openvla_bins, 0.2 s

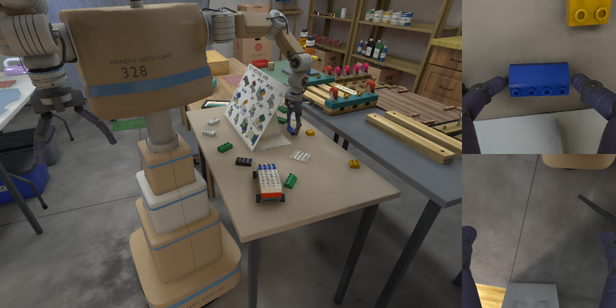R -348 -14 590, 3 84 54, 86 -30 41, 126, tips 0 -74 146, 0 74 147. L 297 -124 1249, 3 84 54, 21 53 -82, 68, tips 0 42 146, 0 -43 146. Base. Camera 604, -3 -84 -54

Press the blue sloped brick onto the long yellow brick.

128 128 128 128 128 128 255 128 128 128 128 128 128 129 131 130 128 128 128 122 128 126 128 128 130 128 128 128 128
